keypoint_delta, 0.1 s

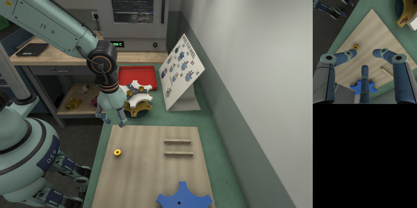R -137 461 387, 0 100 -1, 97 0 23, 42, tips 0 -29 146, 25 14 146, -25 15 147. Base. Camera 631, 2 70 72, 100 -3 0

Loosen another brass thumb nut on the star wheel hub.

R504493534496501535503501469t500500500i500500500m500500500 B500500500
